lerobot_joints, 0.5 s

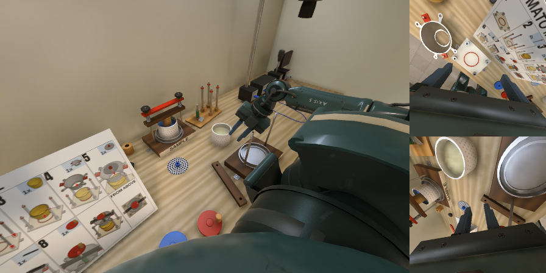R joints 107 114 -113 114 -78 64 -115, 326 -464 144, 37 33 -87, -84 -27 -46, 29. L joints 145 58 -124 125 -59 88 -92, 334 236 318, -1 0 -100, 50 -87 0, 110. Torso joints 492. Base. Head -45 42. Camera 88 -59 546, 52 -53 -67, -71 -71 0
{"right_j1.pos": 107.0, "right_j2.pos": 113.7, "right_j3.pos": -112.7, "right_j4.pos": 113.6, "right_j5.pos": -78.3, "right_j6.pos": 64.3, "right_j7.pos": -114.6, "right_grip.pos": 26, "left_j1.pos": 145.3, "left_j2.pos": 57.6, "left_j3.pos": -124.0, "left_j4.pos": 125.0, "left_j5.pos": -59.0, "left_j6.pos": 87.7, "left_j7.pos": -92.1, "left_grip.pos": 100, "t1.pos": 491.5, "forward.pos": 0.0, "left.pos": 0.0, "turn_left.pos": 0.0, "pan.pos": -45.0, "tilt.pos": 42.1}

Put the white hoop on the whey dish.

{"right_j1.pos": 105.6, "right_j2.pos": 102.3, "right_j3.pos": -114.7, "right_j4.pos": 115.8, "right_j5.pos": -85.7, "right_j6.pos": 55.1, "right_j7.pos": -115.6, "right_grip.pos": 26, "left_j1.pos": 145.3, "left_j2.pos": 57.6, "left_j3.pos": -124.0, "left_j4.pos": 125.0, "left_j5.pos": -59.0, "left_j6.pos": 87.7, "left_j7.pos": -92.1, "left_grip.pos": 100, "t1.pos": 491.5, "forward.pos": 0.0, "left.pos": -0.1, "turn_left.pos": 0.0, "pan.pos": -45.0, "tilt.pos": 42.1}
